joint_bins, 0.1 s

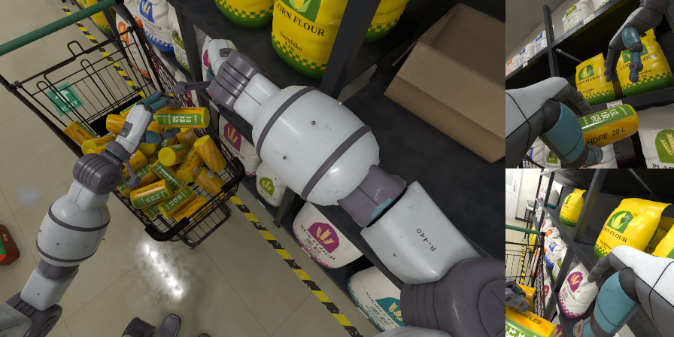R joints 106 36 -90 104 52 -44 60, 771 76 1176, 19 32 -93, 84 43 32, 80, tips 21 8 153, 30 108 155, 6 108 155. L joints 14 9 -2 127 6 -31 23, 683 180 1063, 80 -27 -53, -58 -20 -79, 52, tips 21 -19 153, 30 -93 154, 6 -91 155. Torso joints 528. Base. Camera 349 -226 1675, 42 19 -89, 44 -90 2

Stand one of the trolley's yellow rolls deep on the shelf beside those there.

127 124 129 125 143 120 131 171 128 128 128 128 128 128 128 128 128 128 128 128 128 128 128 128 80 128 128 128 128 128 128 128 128 128 128 128 128 128
